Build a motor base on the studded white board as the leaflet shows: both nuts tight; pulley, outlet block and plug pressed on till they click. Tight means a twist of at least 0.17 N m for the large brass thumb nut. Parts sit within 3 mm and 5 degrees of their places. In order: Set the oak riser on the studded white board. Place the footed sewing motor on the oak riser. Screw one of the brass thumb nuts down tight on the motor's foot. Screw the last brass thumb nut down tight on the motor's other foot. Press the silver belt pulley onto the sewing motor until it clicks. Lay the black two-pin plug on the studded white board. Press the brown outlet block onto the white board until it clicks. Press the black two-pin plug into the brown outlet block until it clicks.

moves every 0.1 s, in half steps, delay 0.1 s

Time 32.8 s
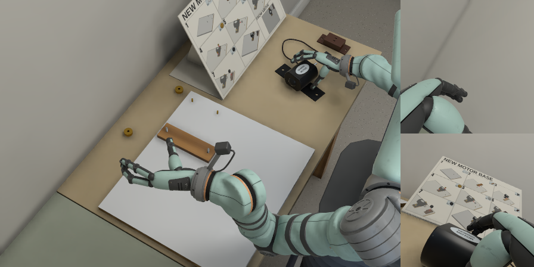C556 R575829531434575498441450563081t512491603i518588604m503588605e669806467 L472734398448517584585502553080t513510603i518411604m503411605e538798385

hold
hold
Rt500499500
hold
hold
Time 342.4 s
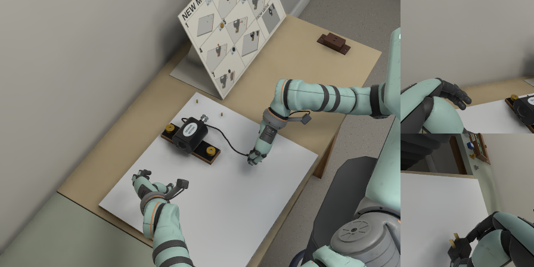C556 R532823449465593514462500408013t513522604i513557605m505538553e619808482 L473801421535570562587500451050t513492604i518430605m504429605e504753315

R501526483e509512474
R503522495
R504516499
R502510501
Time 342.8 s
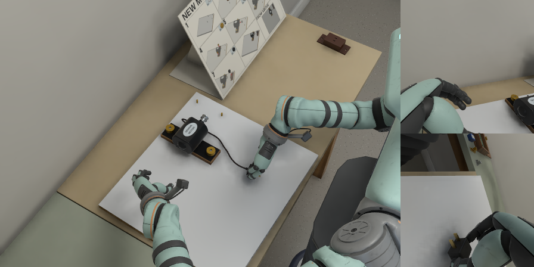C556 R532829446466593515459500409013t513522604i513557605m505538553e621810478 L473801421535570562587500451050t513492604i518430605m504429605e504753315

hold
R502498499
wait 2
Rt501512497i502488497
Rt500504499i500496499
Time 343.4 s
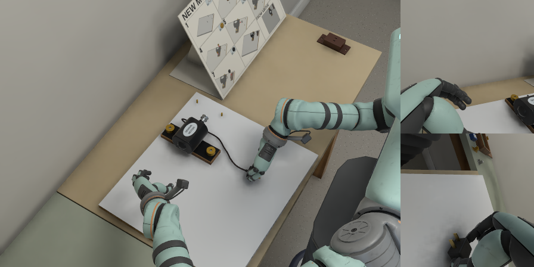C556 R532830446466593515459500409013t513522604i513557605m505538553e621810478 L473801421535570562587500451050t513492604i518430605m504429605e504753315

Rt500499500i500501500
Rt500499500i500501500
Rt500498500i500501500
Rt500498500i500502500
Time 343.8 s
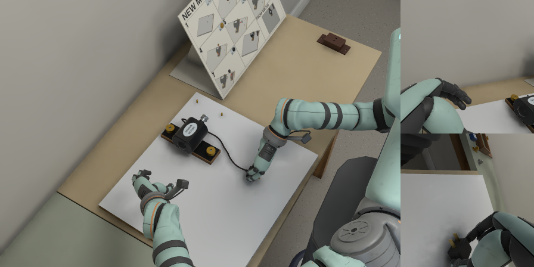C556 R532830446466593515459500409016t513520604i512559605m505538553e621810478 L473801421535570562587500451050t513492604i518430605m504429605e504753315

Rt500494500i500506500m500500501
Rt500492500i500508500m500499505
Rm500500505
Rm500500505
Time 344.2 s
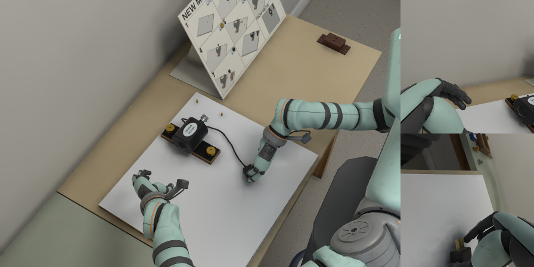C556 R532830446466593515459500409027t513512604i512566605m505537557e621810478 L473801421535570562587500451050t513492604i518430605m504429605e504753315

Rm500500505
hold
hold
hold
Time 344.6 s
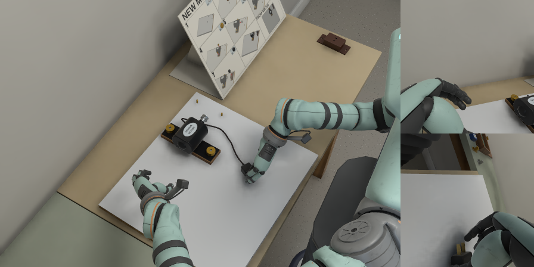C556 R532830446466593515459500409028t513511604i512567605m505537562e621810478 L473801421535570562587500451050t513492604i518430605m504429605e504753315

hold
hold
hold
hold
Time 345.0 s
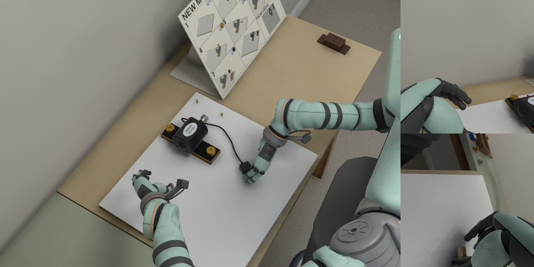C556 R532830446466593515459500409029t513511604i512567605m505537562e621810478 L473801421535570562587500451050t513492604i518430605m504429605e504753315

R502496501
R504490499t500494500i500506500
R508482498
R515472500
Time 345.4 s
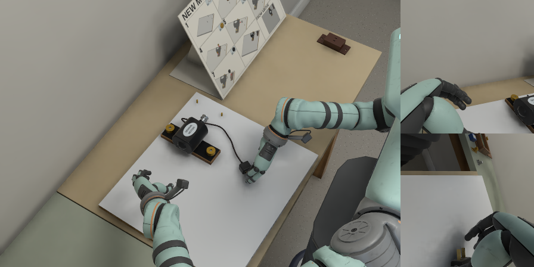C556 R533828446466593515459500409035t512507605i512572605m505537562e621810478 L473801421535570562587500451050t513492604i518430605m504429605e504753315

R522462504
R530458516501502502500
R539460534e529490527
R548468555501502502500e545486532
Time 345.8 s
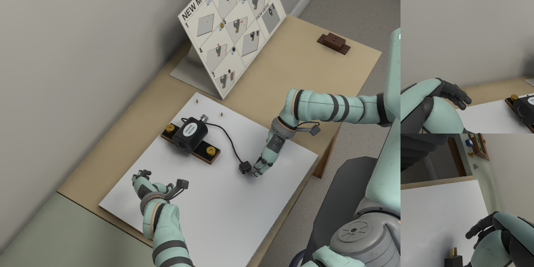C556 R538821448465592516458500409037t512505604i512573605m505537562e623808482 L473801421535570562587500451050t513492604i518430605m504429605e504753315

R552480570501504502500e562480538
R555488579501504504500e574476536
R557494585501504504500e576472531
R558496587502504501500e577470527
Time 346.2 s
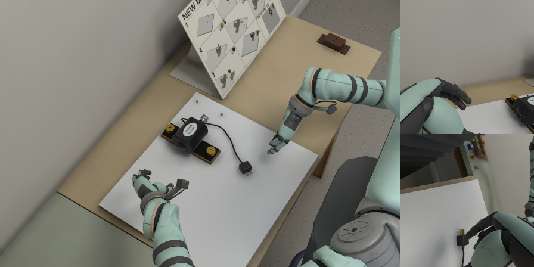C556 R550817466463591517456499410037t512505604i512573605m505537562e641803491 L473801421535570562587500451050t513492604i518430605m504429605e504753315

R556496588503504503500e575468519
R556496588503504503500e571466512
R558496587502506501500e565466508
R556498588503506503500e559468503
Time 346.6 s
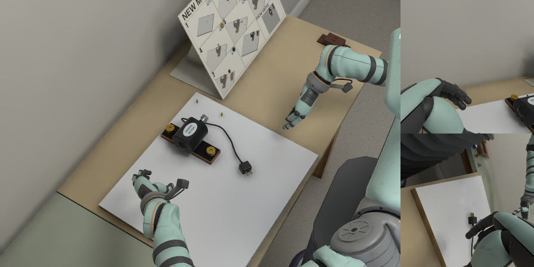C556 R563817486462590520453500412037t512505604i512573605m505537562e657795494 L473801421535570562587500451050t513492604i518430605m504429605e503753315

R556500588503504503500e552472499
R556500588503504503500e545474497
R558500587503504503500e539476497
R557500585502504501500e530480497
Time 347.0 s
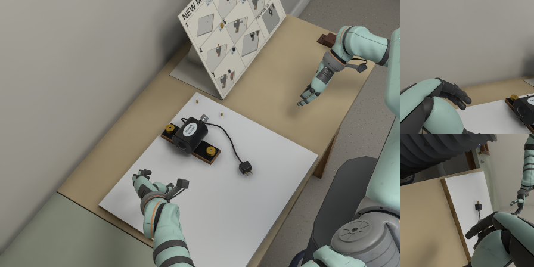C556 R575817506460589522451499413037t512505604i512573605m505537562e668789493 L473801421535570562587500451050t513492604i518430605m504429605e503753315

R555502586502506501500
R555504586503506503500
R555504586
R557504585502504501500
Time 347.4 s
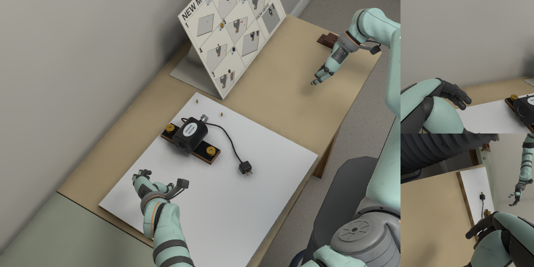C556 R587818525459588524448499415037t512505604i512573605m505537562e673785494 L473801421534570562587500451050t513492604i518430605m504429605e503753316

R555506586502506501500e498492509
R555506586502506501500
R555506586503504503500
R555508586505504503500
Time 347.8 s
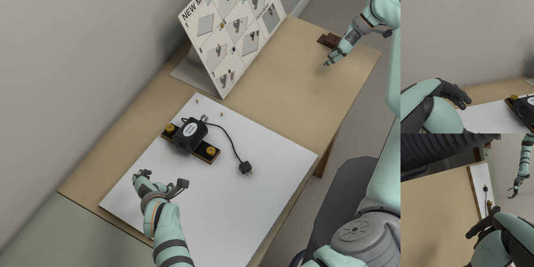C556 R599819545457586527445499416037t512505604i512573605m505537562e672782497 L473801421534570562587500451050t513492604i518430605m504429605e503753316

R554508584504506501500
R549506573
R539506561502504499500
R528504544
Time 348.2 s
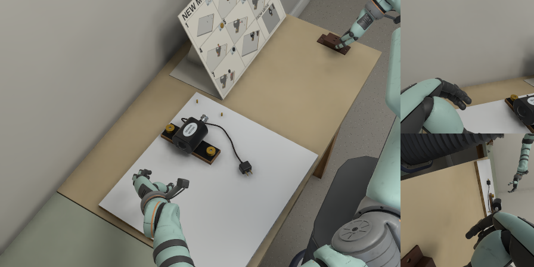C556 R609821562456585530443499418037t512505604i512573605m505537562e668779503 L473801422534570562587500451050t513492604i518430605m504429605e503753316

R519502528502502499500
R510500512
hold
R501498498
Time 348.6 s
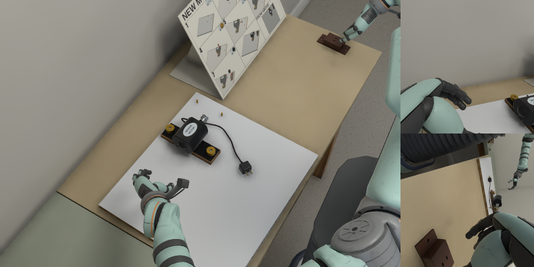C556 R612822566457585531442500419037t512505604i512573605m505537562e666778505 L473801422534570562587500451050t513492604i518430605m504429605e503753316

hold
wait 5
R496502499
R492510502
R491518505
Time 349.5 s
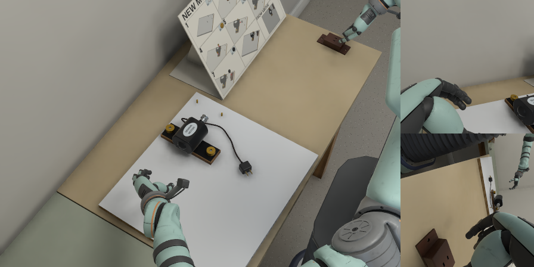C556 R611823566457585531442500418037t512505604i512573605m505537562e664778506 L473801422534570562587500451050t513492604i518430605m504429605e503753316

R487522506
R484526509
R484528509
R486526508502502499500
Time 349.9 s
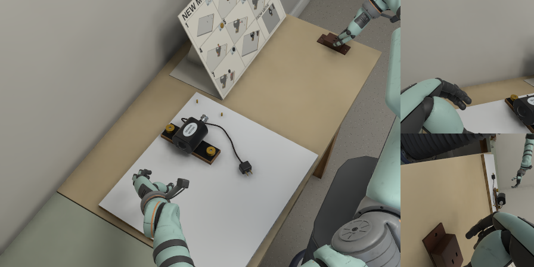C556 R607830568457585530442500418037t512505604i512573605m505537562e658781508 L473801422534570562587500451050t513492604i518430605m504429605e503753316

R490518507
R493512504
R496506501500500500500
hold
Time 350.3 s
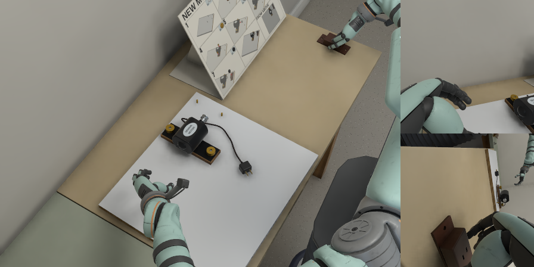C556 R605834570457585531442500419037t512505604i512573605m505537562e654782509 L473801422534570562587500451050t513492604i518430605m504429605e504753315

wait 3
Rt500504500i500497500
Rt500506500i500495500
Ri500495500
R501498498t500504500i500495500
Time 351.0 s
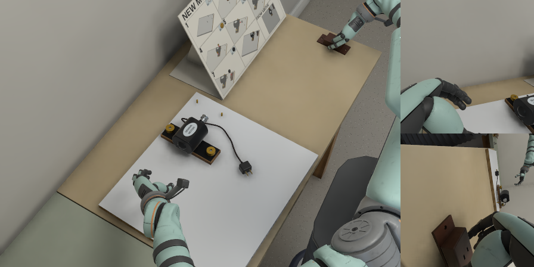C556 R605834570457585531442500419031t512509604i512570605m505537562e654782509 L473801422534570562587500451050t513492604i518430605m504429605e503753315

Rt500504500i500495500
Ri500495500
Rt500504500i500495500
Rt500504500i500495500
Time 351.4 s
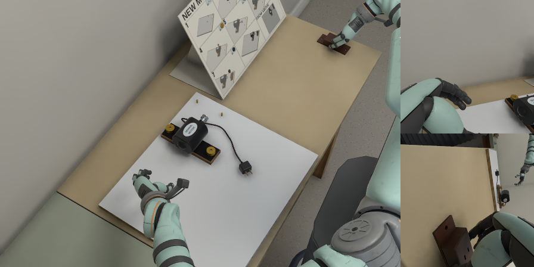C556 R605834570457585531442500419025t513513605i512564605m505537562e654782509 L473801422534570562587500451050t513492604i518430605m504429605e503753315

Ri501496500
Rt501511498i502489498m500500498
Rt501519496i502482495m500500497
Rt501520496i502480495
Rt501521495i502479494m500500497
hold
Rt502522495m500500497
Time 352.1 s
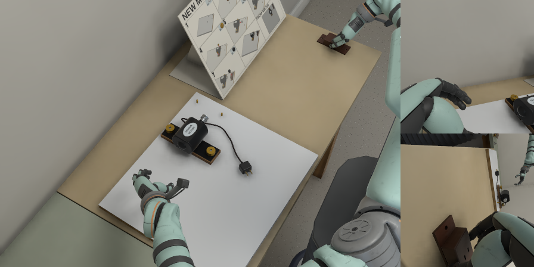C556 R605834570457585531442500419022t512515604i512561605m506537558e654782509 L473801422534570562587500451050t513492604i518430605m504429605e503753315

hold
hold
R499488498m500500498
R499480498
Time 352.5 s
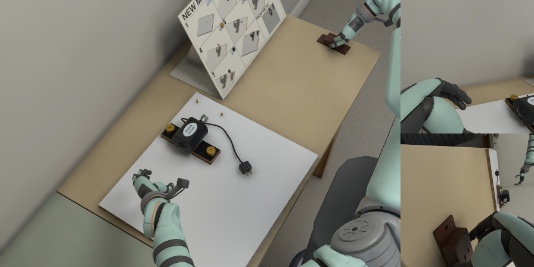C556 R605833570457585531442500419022t513515605i512561605m506537555e654782509 L473801422534570562587500451050t513492604i518430605m504429605e503753315

R496474493
R487468483m500501498
R474466470
R460468458
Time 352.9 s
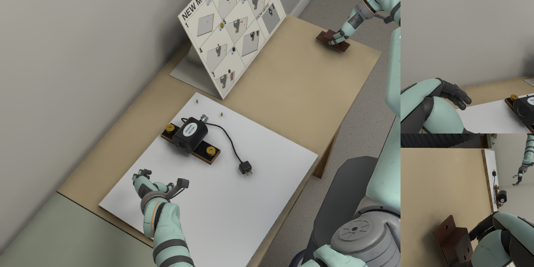C556 R602827567457585531441500419022t513515605i512561605m506538553e658781507 L473801422534570562587500451050t513492604i518430605m504429605e504753315

R446472445
R434478434
R428482428
R423484425499498502500
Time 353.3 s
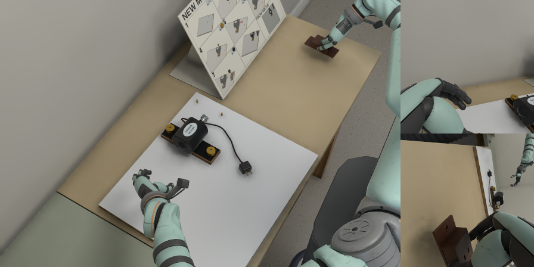C556 R588823553458585532441501419022t513515605i512561605m506538553e662785502 L473801422534570562587500451050t513492604i518430605m504429605e503753316

R423484425e484524488
R423486425e478526490
R423488425500498500500e475522493
R425488424e470520497
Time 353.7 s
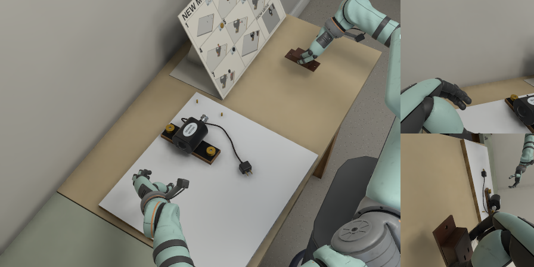C556 R571821537457585531442501419022t513515605i512561605m506538553e658790500 L473801422534570562587500451050t513492604i518430605m504429605e503753315

R425490424t501521495
R426490426499498502500
R424490427
R423494425e444526494
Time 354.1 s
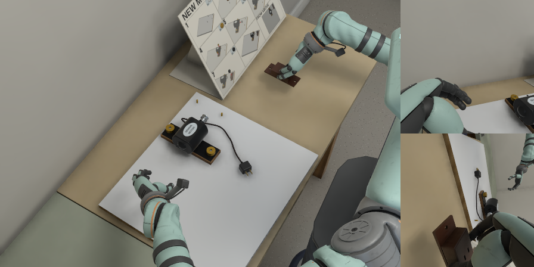C556 R554819521457585530443500418022t513515604i512561605m506538553e650794500 L473801421534570562587500451050t513492604i518430605m504429605e503753315

R425496424500498500500e438528489
R425496424e434524490
R426494426e431522487
R426496428e430520483
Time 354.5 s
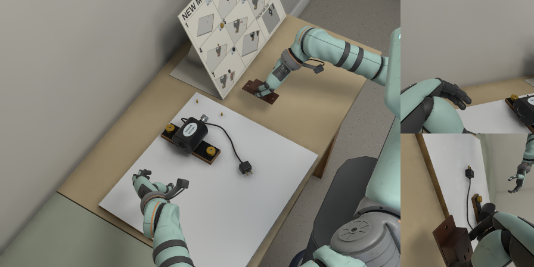C556 R539819506457585530443500418022t513515604i512561605m506538553e640798498 L473801421534570562587500451050t513492604i518430605m504429605e503753315

R429498436501498502500e430516481
R430500448t500521495e430512481
R434502470e433506487
R439506491e437500492
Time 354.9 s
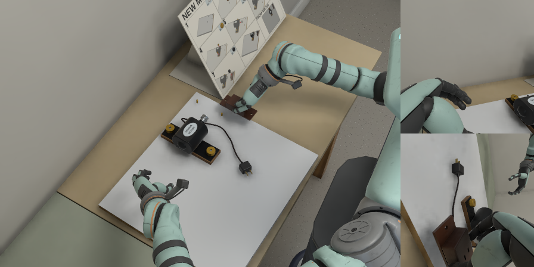C556 R521820493456585530444501417022t512515604i512561605m506538553e621802493 L473801421535570562587500451050t513492604i518430605m504429605e504753315

R443508513e441492497
R446508529
R454508535
R464508532
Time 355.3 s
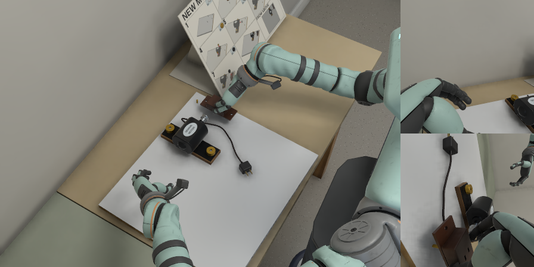C556 R509823498456585530444500417022t512515604i512561605m506538553e609799494 L473801421534570562587500451050t513492604i518430605m504429605e504753315

R476504524
R486500515
R494498508
hold
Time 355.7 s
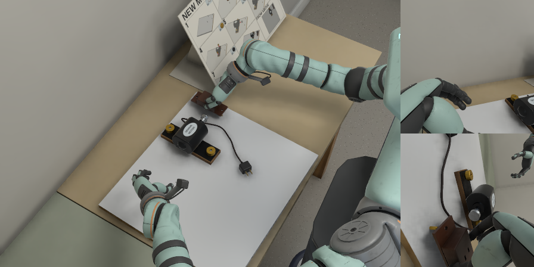C556 R504824501456585530444500417022t512515604i512561605m506538553e605797494 L473801421535570562587500451050t513492604i518430605m504429605e504753315

hold
R502496499
hold
R502496501
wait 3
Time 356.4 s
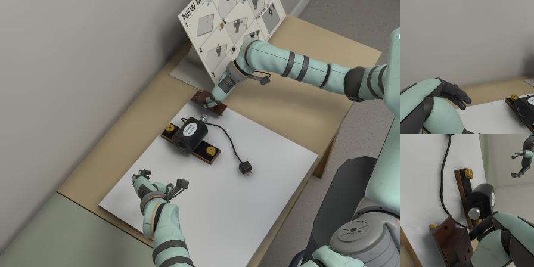C556 R504824502456585530444500417022t512515604i512561605m506538553e605797494 L473801421535570562587500451050t513492604i518430605m504429605e504753315

R502500499
R504504499498500499500
R504506499
R504506499499500498500
hold
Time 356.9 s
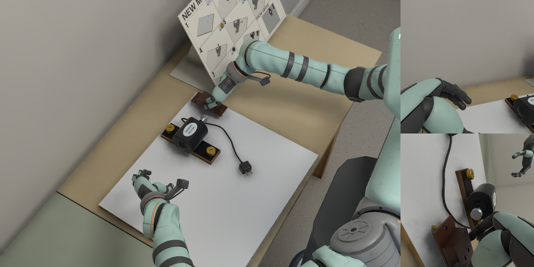C556 R505825502457585529444500417022t512515604i512561605m506538553e605797494 L473801421535570562587500451050t513492604i518430605m504429605e504753315

hold
hold
R502498499
R502500499
R502502499
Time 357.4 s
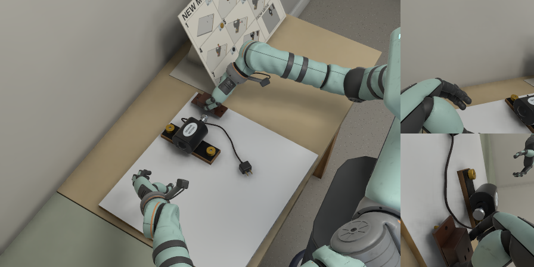C556 R505826502457586529444500417022t512515604i512561605m506538553e605797494 L473801421535570562587500451050t513492604i518430605m504429605e504753315

R502506499
R502508499
R504506499
R504506499
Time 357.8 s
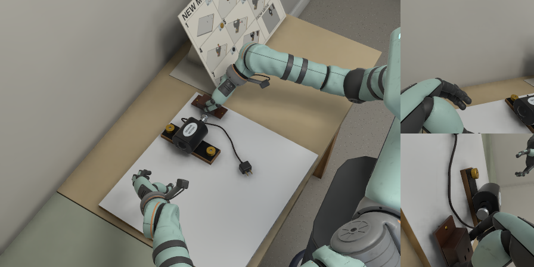C556 R505828502457586529444500417022t512515604i512561605m506538553e605798493 L473801421535570562587500451050t513492604i518430605m504429605e504753315

R502504499
hold
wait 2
R502498499t501511498i502489498
Rt500499500i500499500
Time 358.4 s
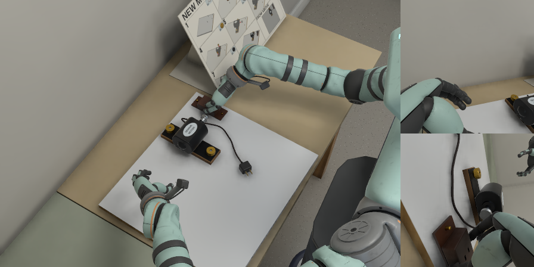C556 R505829501457586529444500417023t512515604i512562605m506538553e605798493 L473801421535570562587500451050t513492604i518430605m504429605e504753315

Ri500501500
R502496499t500499500i500501500
Rt500499500i500502500
Rt500498500i500502500
Rt500495500i500505500m500499504
Rt501497500m500498506
Ri501503500m500499506
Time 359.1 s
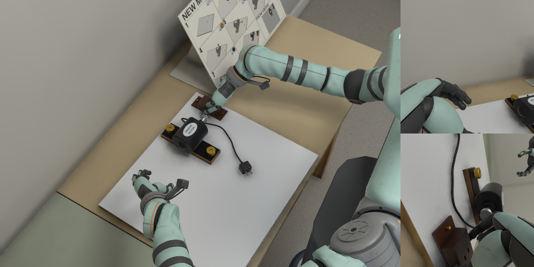C556 R505829501457586529444500417029t512511605i512566605m506538554e605798493 L473801421535570562587500451050t513492604i518430605m504429605e504753315

Rt501500500m500500505
Rm500500504
hold
R502494499
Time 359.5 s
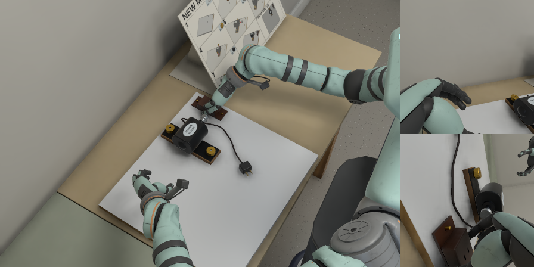C556 R505829501457586529444500417031t513509605i513569605m506536561e605798493 L473801421535570562587500451050t513492604i518430605m504429605e504753315

R502490499
R502482499499500498500
R502474499498500494500
R501476502493500490500
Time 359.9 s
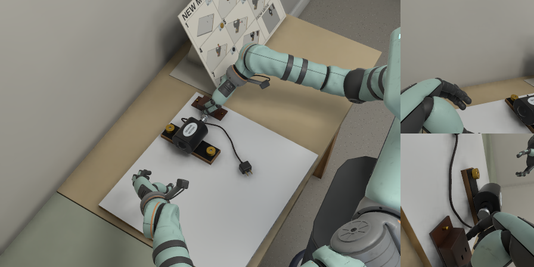C556 R505827501458586529444501417031t513509605i513569605m506536562e604797494 L473801421535570562587500451050t513492604i518430605m504429605e504753315

R499480504486502481500
R499484502483500478500
R499488502486500481500
R501492502492500488500
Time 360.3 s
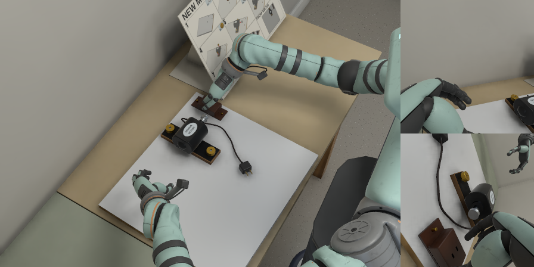C556 R505824502470593520444500417031t513509605i513569605m506536562e598791498 L473801421535570562587500451050t513492604i518430605m504429605e504753315

R502494501496500495500
hold
R502496499
hold
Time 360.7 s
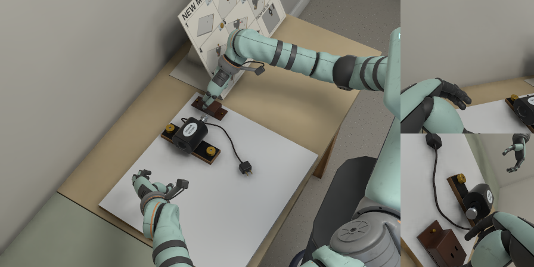C556 R505823502474595518444500417031t513509605i513569605m506536562e597790498 L473801421534570562587500451050t513492604i518430605m504429605e504753315

Rt500506500i500494500
Rt500511500i500489500
Rt500512500i500488500
Rt500502500i500498500
Rt501508498i501492498m500500499
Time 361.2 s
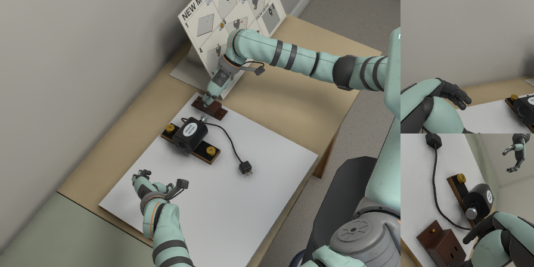C556 R505824502474595518444500417015t513519605i513558605m506536562e597790498 L473801421535570562587500451050t513492604i518430605m504429605e504753315

Rt500503500i500497500m500500501
Rt500503500m500500501
Rt500504499i500496499m500501500
Rt500501500i499500500
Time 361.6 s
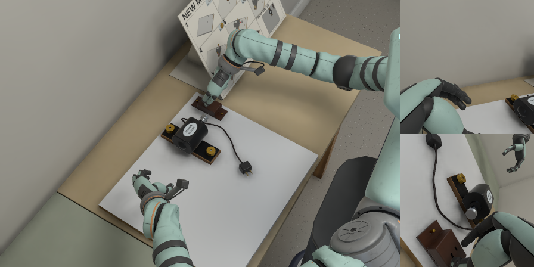C556 R505824502474595518444500417010t513523604i513554605m506536562e597790498 L473801421535570562587500451050t513492604i518430605m504429605e504753315

Rt500505499i501495499m500500499
Rt501511497i502489497m500500497
Rt500498501i500502501m500500501
hold
Rt499493502
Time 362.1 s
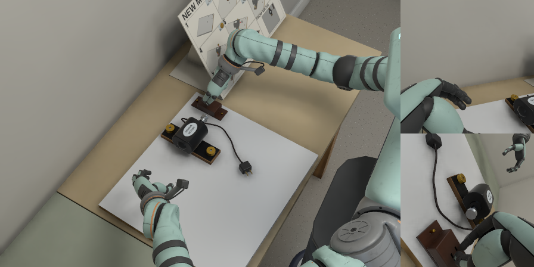C556 R505824502474595518444500417003t513528603i514550604m506537561e597790498 L473801421535570562587500451050t513492604i518430605m504429605e504753315

hold
hold
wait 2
R502500499
R502504499e493504492
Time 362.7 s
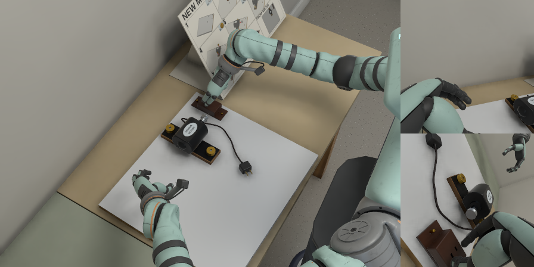C556 R505824502474595518444500417010t513523605i513555606m506537563e597790498 L473801421535570562587500451050t513492604i518430605m504429605e504753315

R502508499
R502510499
R502512499
R502518499i500501500
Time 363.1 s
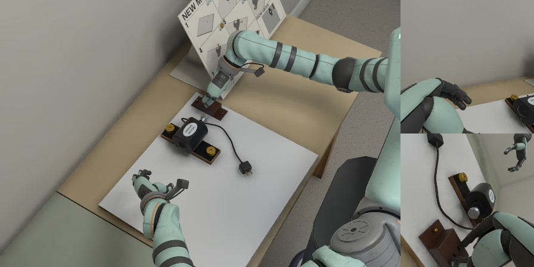C556 R505825502474595518444500417010t512523605i513555605m506537563e597791497 L473801421534570562587500451050t513492604i518430605m504429605e504753315

R502522499
R502524501i500502500
R502526501
hold
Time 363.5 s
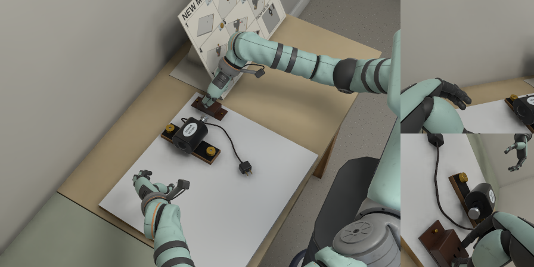C556 R505825502473595518443500418011t512522604i513554605m506537563e596791497 L473800421534570562587500451050t513492604i518430605m504429605e503753316

Rt502501500
Rt503502500i500503501
hold
hold
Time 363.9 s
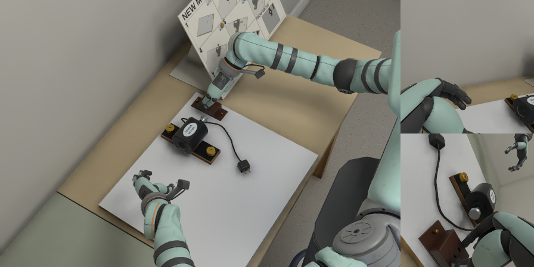C556 R505825501473595518443500418011t511522604i513554605m506537563e596791497 L473801421534570562587500451050t513492604i518430605m504429605e503753316

R501518504t504495500i501511501
R501510504t504488500i501519500
R504496501t504486500i501521500
R507476496t503486500i501522500
R509454489497502497500t499496500i500506500
